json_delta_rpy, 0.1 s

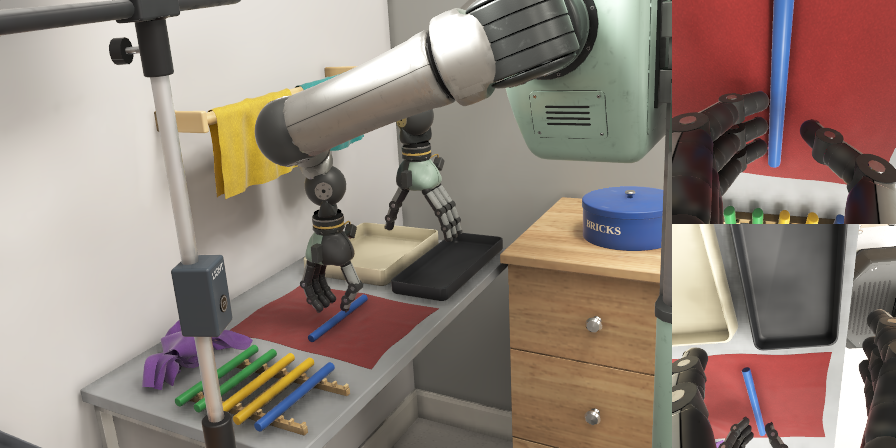R 463 -206 896, 1 0 -100, -100 0 -1, 126, tips 0 -75 145, 23 74 147, 0 74 147, -23 74 147. L 533 29 814, 3 -1 -100, -100 -2 -3, 26, tips 0 23 145, 23 -21 146, 0 -21 146, -23 -21 146. Base. Camera -245 1092 1393, 55 -78 -31, -83 -55 -9

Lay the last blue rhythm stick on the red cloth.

{"left": {"position": {"x": -3.1, "y": 6.8, "z": 4.0}, "rotation": {"roll": 0.0, "pitch": -0.5, "yaw": 0.0}}}
